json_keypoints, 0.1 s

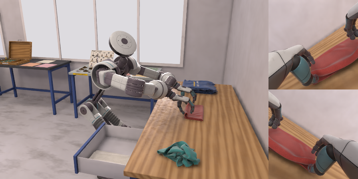R 751 -33 854, 34 3 -94, 94 9 34, 43, tips 21 26 153, 30 90 154, 6 90 154. L 731 197 854, 34 3 -94, -94 -9 -34, 44, tips 21 -26 153, 30 -90 154, 6 -90 155. Base. Camera 1018 -1728 1587, -38 87 -31, 92 40 0
{"right": {"points": [710.7, -36.6, 966.7, 721.5, -35.6, 843.1, 780.8, -29.7, 864.5], "thumb": [21.5, 26.2, 153.1], "index": [30.1, 90.0, 154.4], "middle": [5.7, 89.8, 154.3]}, "left": {"points": [690.0, 193.4, 967.0, 701.4, 194.3, 843.4, 760.8, 199.8, 865.2], "thumb": [21.3, -26.1, 153.2], "index": [29.8, -89.9, 154.4], "middle": [5.7, -90.2, 154.8]}, "base": [0.0, 0.0, 0.000]}

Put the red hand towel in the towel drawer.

{"right": {"points": [710.7, -36.6, 969.7, 721.4, -35.6, 846.1, 780.9, -29.7, 867.6], "thumb": [21.3, 26.4, 153.1], "index": [30.1, 89.9, 154.4], "middle": [5.5, 90.5, 154.4]}, "left": {"points": [690.1, 193.4, 969.0, 701.3, 194.4, 845.4, 760.8, 199.8, 867.2], "thumb": [21.2, -26.3, 153.2], "index": [29.9, -89.7, 154.3], "middle": [5.6, -90.4, 154.9]}}
